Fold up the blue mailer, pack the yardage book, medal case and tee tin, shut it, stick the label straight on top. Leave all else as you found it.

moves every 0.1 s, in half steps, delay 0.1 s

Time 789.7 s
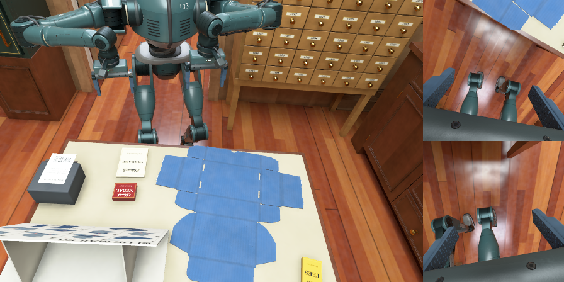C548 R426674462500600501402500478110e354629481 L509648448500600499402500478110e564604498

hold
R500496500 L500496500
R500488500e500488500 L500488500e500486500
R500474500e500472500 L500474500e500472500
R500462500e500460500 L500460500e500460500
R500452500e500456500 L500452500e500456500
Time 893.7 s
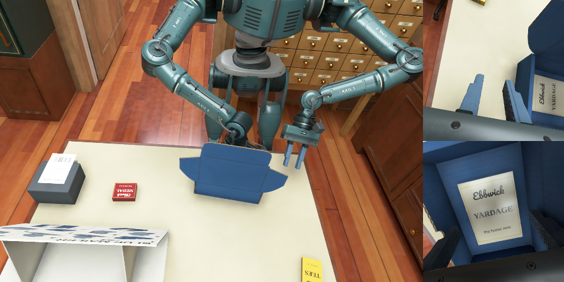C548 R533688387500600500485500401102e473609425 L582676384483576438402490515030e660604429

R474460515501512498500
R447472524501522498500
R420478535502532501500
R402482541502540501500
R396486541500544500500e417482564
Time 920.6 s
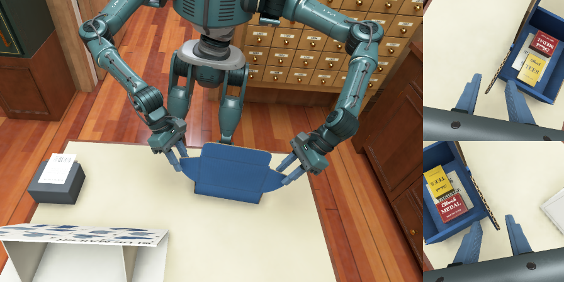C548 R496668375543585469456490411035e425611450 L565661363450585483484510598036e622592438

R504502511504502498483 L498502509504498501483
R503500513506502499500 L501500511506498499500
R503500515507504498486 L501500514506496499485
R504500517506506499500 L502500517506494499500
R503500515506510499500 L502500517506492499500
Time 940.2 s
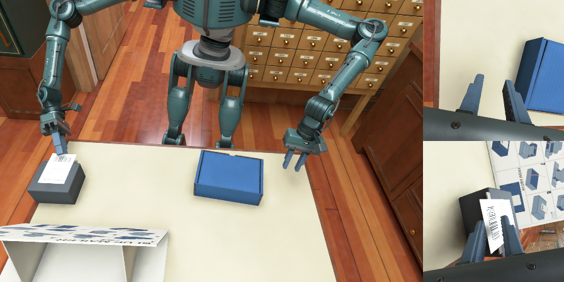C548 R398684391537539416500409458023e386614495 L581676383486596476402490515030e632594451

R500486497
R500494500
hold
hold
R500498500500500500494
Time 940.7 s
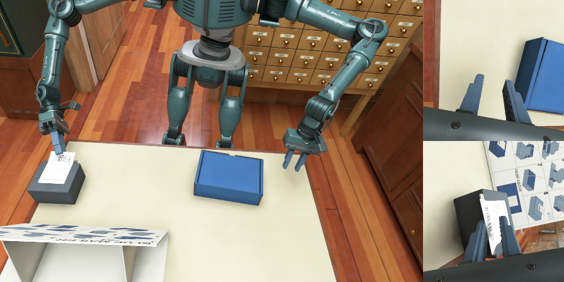C548 R398682390537539416500409458019e386613494 L581676383486596476402490515030e632594451

hold
R499500502500500500487
R500502503
R500504503
R500502500
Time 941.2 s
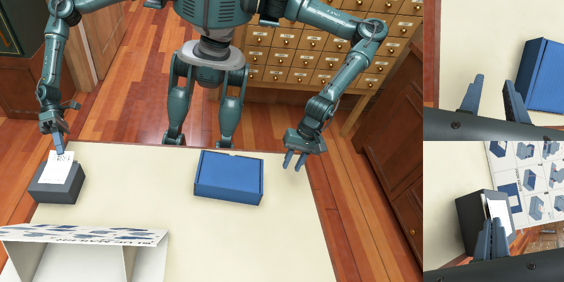C548 R398682391537539416499409458000e386613495 L581676383486596476402490515030e632594451

R500504500
R500502500
hold
hold
R499492494503500500500
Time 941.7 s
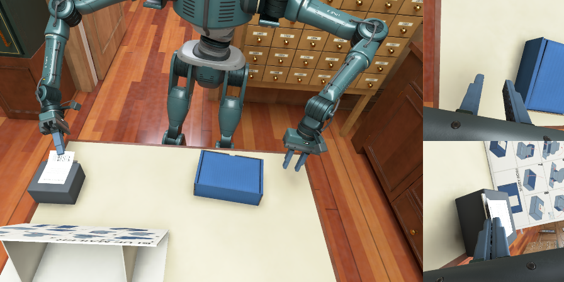C548 R398682391537539416499409458000e386613495 L581676383486596476402490515030e632594451

R499480489507500501500
R500472482510500500500
R501472480510500500500
R503476484511500499500
R501474486513500500500
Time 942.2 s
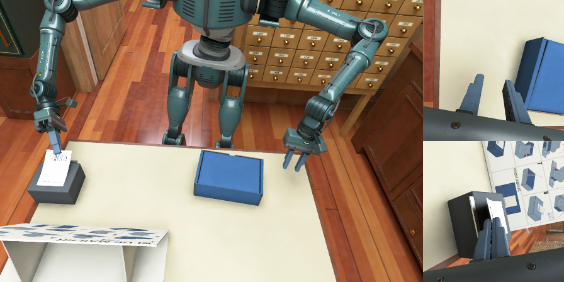C548 R398677387536545418499413451000e385608492 L581676383486596476402490514030e632594451

R503472484516498500500
R501472483518498500500
R500472482521500499500
R500470482523500501500
R501464477523500501500
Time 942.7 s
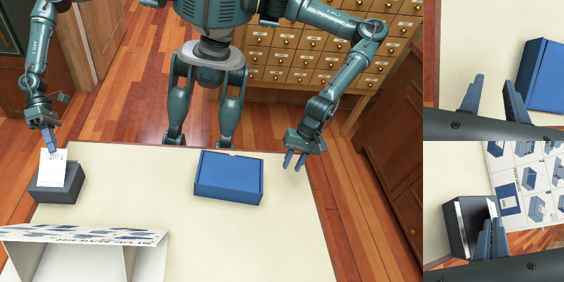C548 R398670383537557427499421438000e386597485 L581676383486596476402490515030e632594451

R500458474520500501500
R499450476513500500500e512464482
R500444482e503476497
R503456484e501484498
R516470484e502492494
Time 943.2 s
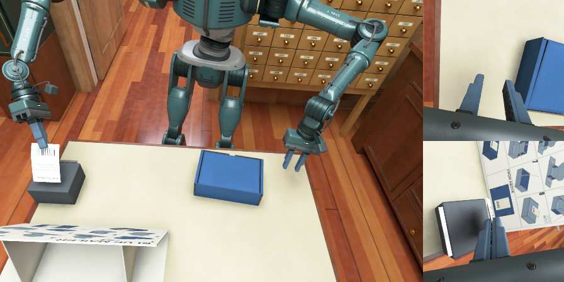C548 R398657378537565434499429430000e389585478 L581676383486596476402490515030e632595451

R543490486500502500500e501498498
R571498489497502500500e501496498
R595498495494502501500e504486495
R608502501493502499500
R614504506493504499500 L500500500
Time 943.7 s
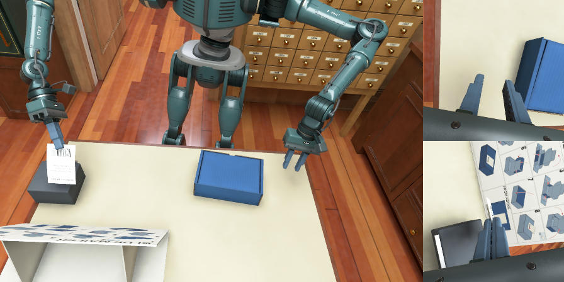C548 R414655375536564432498427431000e390583478 L581676383486596476402490515030e632595451

R613504508494504501500
R615504509494502501500
R615506512494502501500
R614508513494502501500
R612506512493502499500e538498456
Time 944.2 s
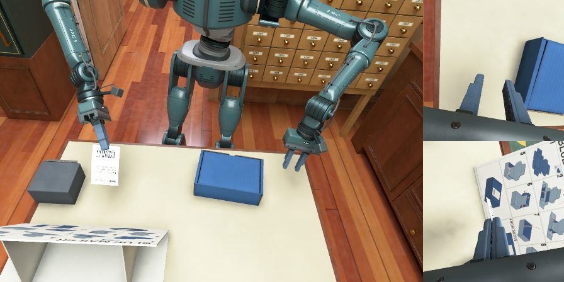C548 R443657377533560427497424436000e396577470 L581676383486596476402490514030e632595451

R612508512493502499500e537514458
R612508515494504501500e536528460
R612506515494504501500e535546461
R611506513494504501500e536548462
R609508515494502501500e551538457
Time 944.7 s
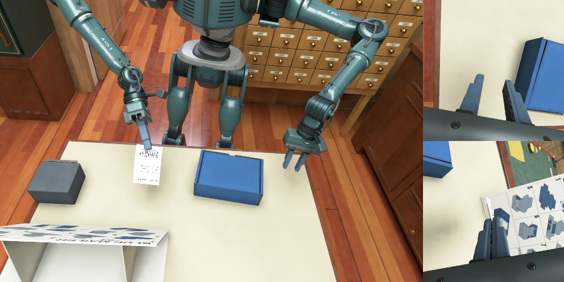C548 R472658381531556423495420440000e406581459 L581676383486596476402490514030e632594451

R612508515493502499500e569528451
R612508515493504499500e575530453
R612510515493504499500e582532456
R609512515494502501500
R609508515494502501500
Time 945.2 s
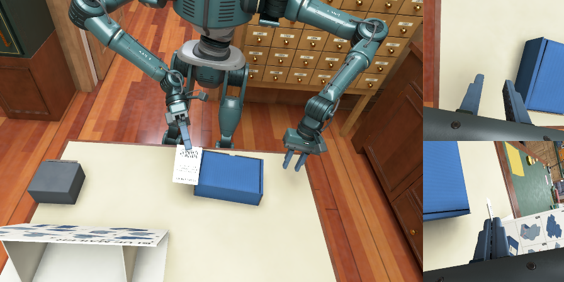C548 R501661384528551419494417445000e424590447 L581676383486596476402490515030e632594450

R601508516494504501500
R591510515e582526482
R576508511496502499500e571522489
R565506509e562520494
R560506508497502500500e557522497
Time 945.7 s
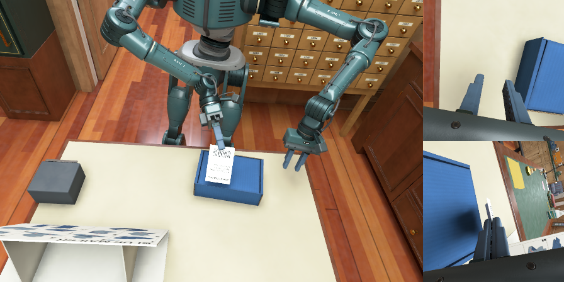C548 R525663388526548416493414449000e445597441 L581676383486596476402490514030e632594451

R558506509497502500500e555518499
R538504508
R513500503
hold
hold
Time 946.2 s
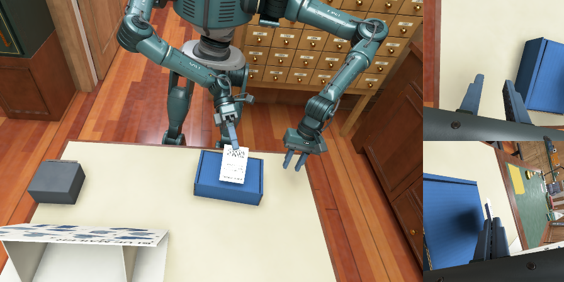C548 R535664389525547415493414450000e456601441 L581676383486596476402490515030e632594451

R482502503 L492500491498508499500
R466506506 L480500481500520497496
R468514505 L466500469499534494500
R481524505 L457500464498544493496
R492532506 L451500462498550493500
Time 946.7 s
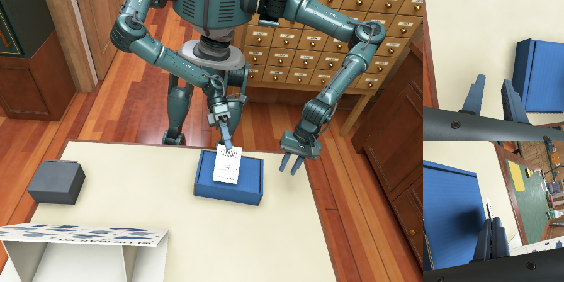C548 R529666390526547415493414450000e451601441 L576676378485596478405492531022e629595446

R498534509e507522504 L447500467498552493496
R501534511e513520503 L442500470498554493500
R503532515 L442500476496554492496
R503530515 L441500480496554492500
R503530515 L442500486498552493496e452500463
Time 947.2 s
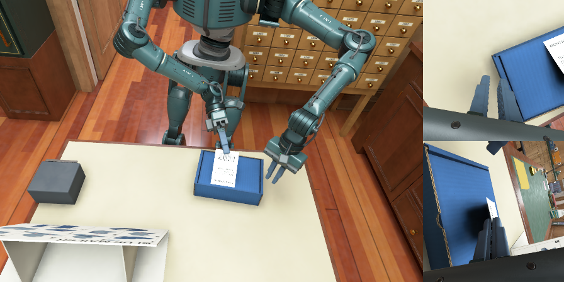C548 R529674393526547415493414450000e452607442 L562676371482597484430499572013e617597435

R501530514 L444500493498552493500
R501528511 L449500499496554492491
R502524510 L450500508496554492500
R501524508 L450500513498554493500
R501516506 L448500516498554493500
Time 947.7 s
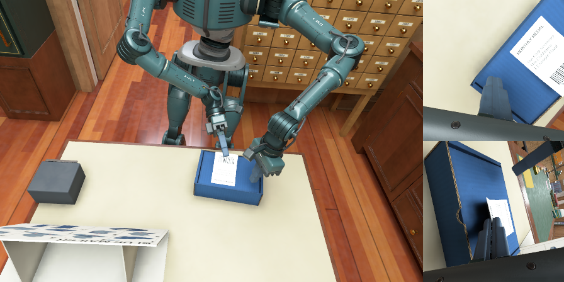C548 R530682396526547415493414450000e454613443 L547676370483598490472505596000e607598428

L445500520498552493500e463496482
Re496506505 L437500520498546493500
L432502519497536495500
L435512516500522497500
L444520511500508500500
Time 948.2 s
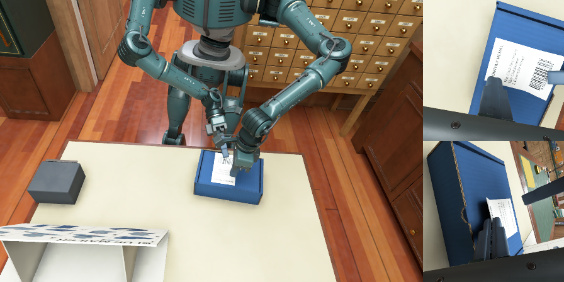C548 R530683397526547415493414450000e454615444 L532676375485599495512507599000e597598423

L464530506
L482534503
L494530501
L499524502
L500518500
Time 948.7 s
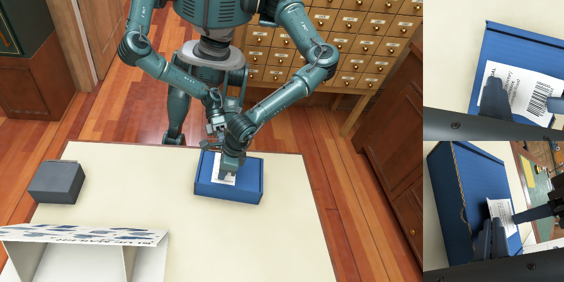C548 R530683397526547415493414450000e454615444 L525684376485599495513507599000e589602421

L500516500
L500512500
hold
hold
R500498497500500500510
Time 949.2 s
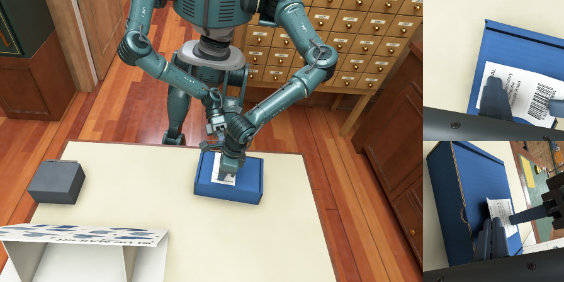C548 R530683397526547415493414450000e454615444 L525685376485599495513507599000e589603421

R499496494498500499512 L500514500
R499494494
R500494497
R501496511
R504496529500500500503
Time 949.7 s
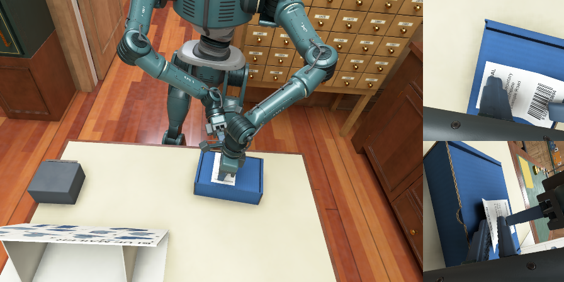C548 R530682396526546415493413451012e453615444 L525685376485599495513507599000e589603421

R507496542
R507492545500502500504e506500499
R508484550e507496498 Le496498499
R506474552500500500506e505492497 L500512500
R502466535501502498500 L502502501
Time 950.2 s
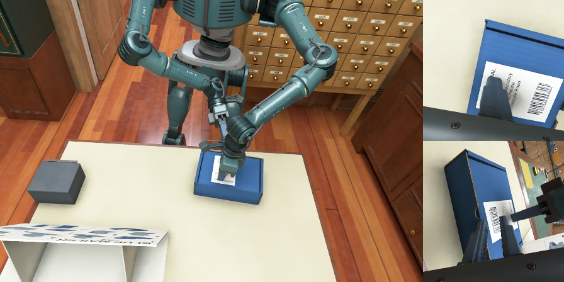C548 R531679408525546415492413451024e454615444 L525685376485599495513507599000e589603421

R495464512502508494507 L501492506
R481462495508518484500 L503488515
R468460492512528473505 L502488525
R460466488514534467500 L505496532
R459474487512536466504 L505502532
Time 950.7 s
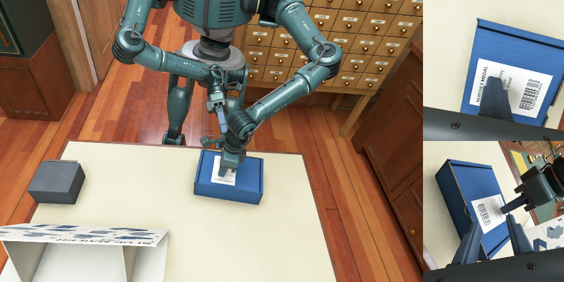C548 R527669410519548415473419448037e449613444 L525683380485599495513507599000e591601422

R459478487514536465500e464510509 L504510524
R459480487514536465503 L501516514
R457482486514536465500 L502520507
R457486486515536466503 L500518503
R456488484514536467500
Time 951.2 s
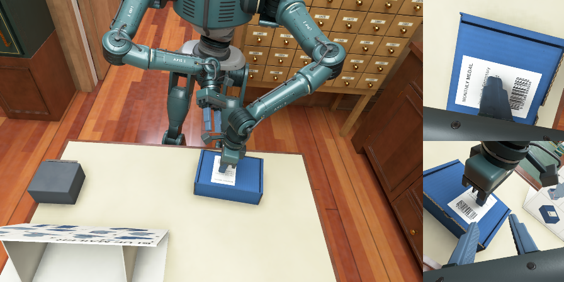C548 R516663407508555417434440455047e440617447 L526685384485599495513507599000e594602423

R457490483512536466503
R457490483514536465500e466512516 L500504503
R456488482514536465503 L501492506
R454488483515534466500 L502488517
R453490485515534466503 L504486527
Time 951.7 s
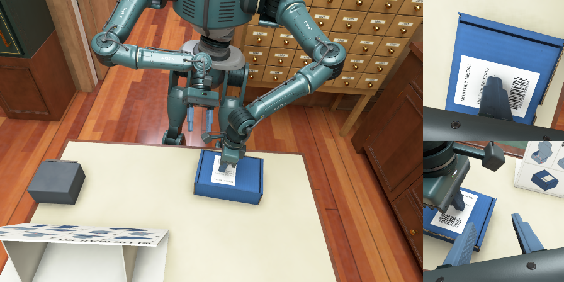C548 R505660403500564423408470475053e431621451 L526684385485599495513507599000e594601423

R451488483514536465500 L505494538
R450490482512536466500 L507500539
R454492483511532470500 L504510529
R460494485510526475504 L503518515e500502500
R465494486509522479500e477498512 L502522504
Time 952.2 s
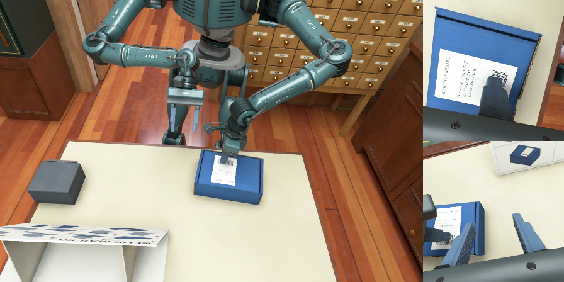C548 R493658399498573431400500503060e423625457 L527684393485599495513507599000e599600424

R469494487507518482500 L500518500
R479496491505512488500 L500516500
hold
hold
hold
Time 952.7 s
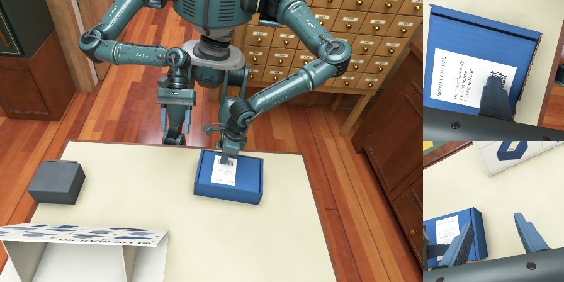C548 R488657397499576435402511514060e419625459 L527686394485599495513507599000e598600424

L500502500
L500490500
L500474503
L502458504
L509444508
L521436509500498500510
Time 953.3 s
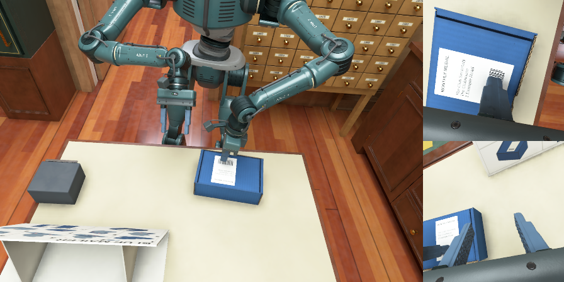C548 R488657397499576435402511514060e419625459 L528681394485599495513507599000e600598424

L541432507502488501507
L557436503502476504513e560464531
L569446495502460507500
L574458489504446508518
L574468486504438508500
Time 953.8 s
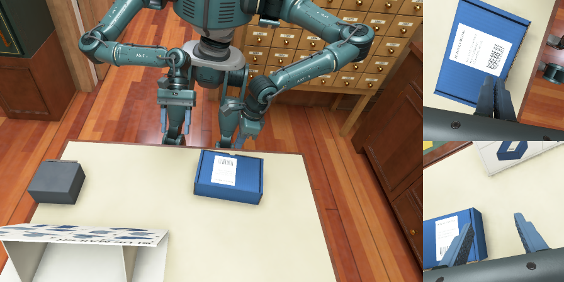C548 R488657397499576435402511514060e419625459 L539665395483598493496507600004e613590431

L568476483504436508527
L565482481504436508500
R500502500 L565484481504436508518
L562488481504436508500e534492538
L561490480504436508509
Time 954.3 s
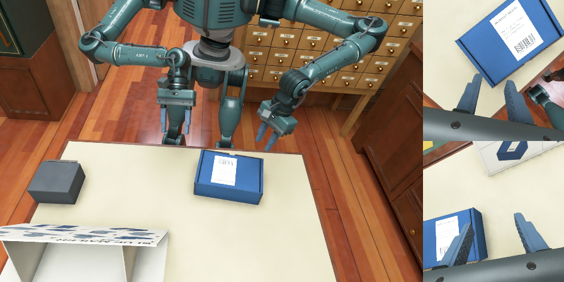C548 R488657397499576435402511514060e419625459 L557658391482597486443501582039e626589443

L562492478504438508500
L563494480504438508508
L561496480502442507500
L554498482502448507505
L545498483501456506500
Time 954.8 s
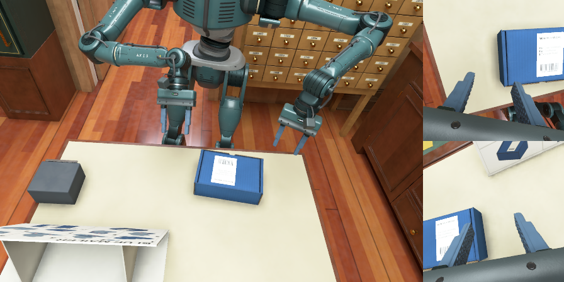C548 R488657397499576435402511514060e419625459 L573656386484596479408493539055e633589451

L537500486502466504500
L521500494500480503500
hold
hold
hold
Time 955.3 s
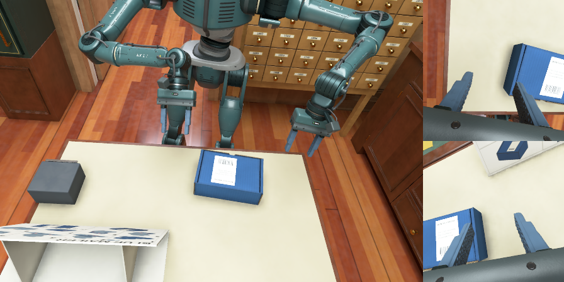C548 R488657397499576435402511514060e419625459 L581656383486596476402489514060e635590454

hold
hold
hold
hold
L501500498
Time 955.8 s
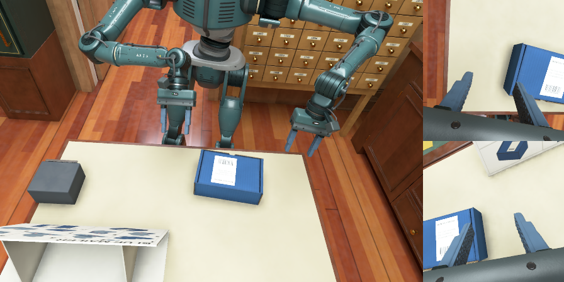C548 R488657397499576435402511514060e419625459 L581656383486596476402489514060e635590454

hold
hold
hold
hold
hold
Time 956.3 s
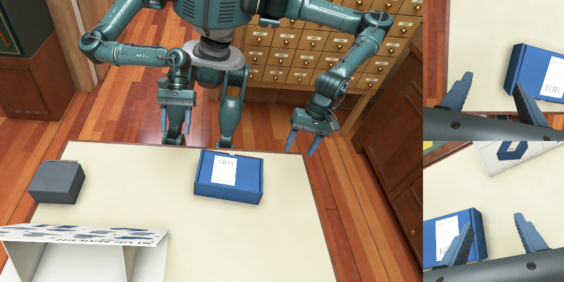C548 R488657397499576435402511514060e419625459 L581656383486596476402489514060e635590454

done
